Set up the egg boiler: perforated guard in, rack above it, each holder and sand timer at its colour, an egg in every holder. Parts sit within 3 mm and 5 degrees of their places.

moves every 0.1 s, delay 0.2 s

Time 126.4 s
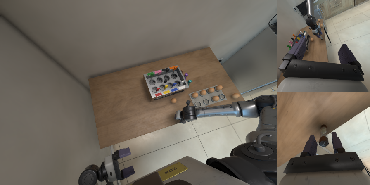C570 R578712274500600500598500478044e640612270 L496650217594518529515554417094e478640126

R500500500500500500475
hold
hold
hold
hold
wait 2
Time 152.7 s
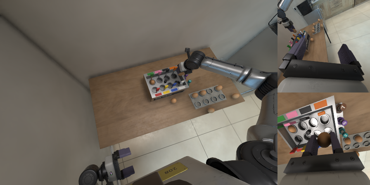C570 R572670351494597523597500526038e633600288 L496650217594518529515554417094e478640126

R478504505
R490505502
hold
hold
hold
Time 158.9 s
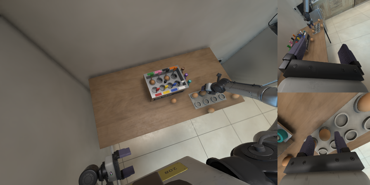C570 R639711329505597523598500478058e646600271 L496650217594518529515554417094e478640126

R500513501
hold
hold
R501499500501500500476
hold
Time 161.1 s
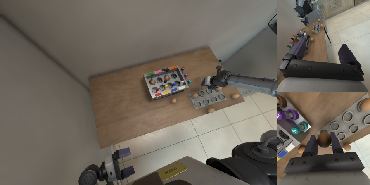C570 R621684332504597525599500484038e651584270 L496650217594518529515554417094e478640126

R448477511500489500500
R448480512500489500500
R447482512500489500500
R445483512500489500500
R445485512500489500500
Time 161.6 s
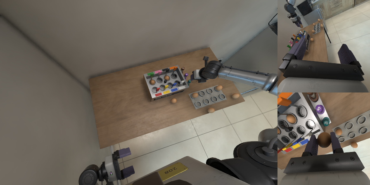C570 R595672338500597524600500503038e646590277 L496650217594518529515554417094e478640126

R445487512500489500500
R445489512500489500500
R445492512500490501500
R446495512500491500500
R453503510500494500500e466516523
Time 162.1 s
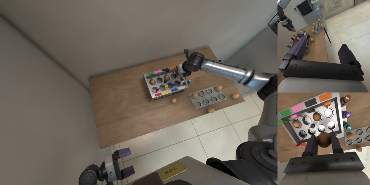C570 R567665344495597524597500522038e632601288 L496650217594518529515554417094e478640126

R461510508500497500500
R477516505500499500500
R488517502
R497512500
hold
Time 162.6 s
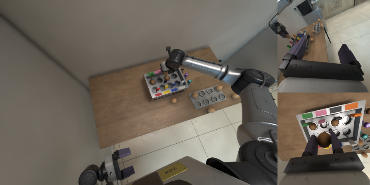C570 R547668348493597523595500530038e619608296 L496650217594518529515554417094e478640126

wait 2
R500500500
hold
R500505501
R500513501
R499525500
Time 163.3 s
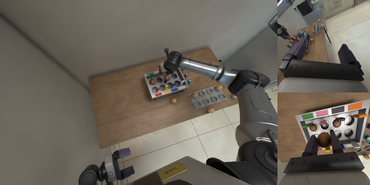C570 R547670348493597523595500530038e618609296 L496650217594518529515554417094e478640126

R499537501
R499544503
R499547506
R498543507
R498536505
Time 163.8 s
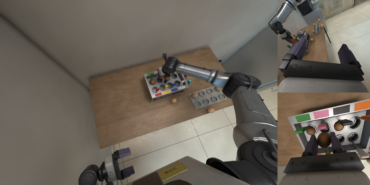C570 R546687349493597523595500530038e612617295 L496650217594518529515554417094e478640126

R499526503
R500517501
R500511500
R500509500
R500507500
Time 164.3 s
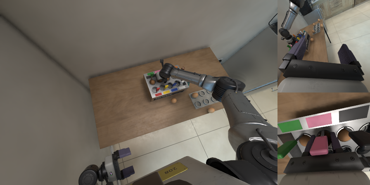C570 R546702351493597523595500530038e606623294 L496650217594518529515554417094e478640126

hold
R500500501500500500510
R500499501500500500508
hold
hold
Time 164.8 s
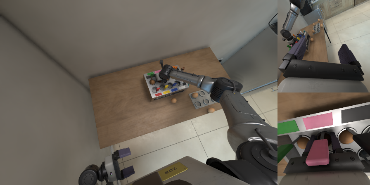C570 R546705351493597523595500530038e605624294 L496650217594518529515554417094e478640126

hold
hold
hold
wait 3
R500488500
R500474500500500500512
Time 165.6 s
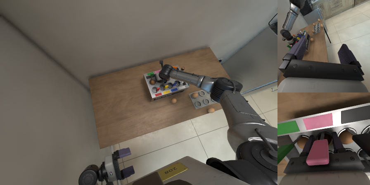C570 R545704351493597523595500530046e605624294 L496650217594518529515554417094e478640126

R500460501
R502454500
R507455496
R515462491500502500500
R526471484500507500500
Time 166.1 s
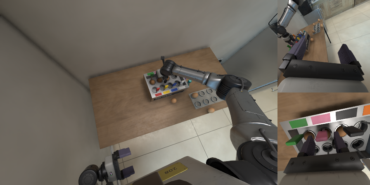C570 R546687351493597523595500530058e614615295 L496650217594518529515554417094e478640126

R535479479499513500500
R544488474499523500500
R549495471500532500500
R552501470500540500500
R552504470500545500500
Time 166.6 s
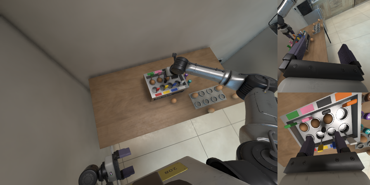C570 R563675341499597524600500505058e631606287 L496650217594518529515554417094e478640126

R551507470500546500500
R551510469500546500500
R551512469499546500500
R550512469500545500500
R550513469500545500500
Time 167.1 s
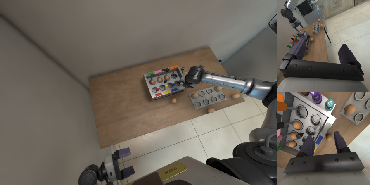C570 R590679325516597518574500432058e645597275 L496650217594518529515554417094e478640126

R550513469500545500500
R549514469500546500500
R548515469500545500500
R547516469500544500500
R547517470500543500500
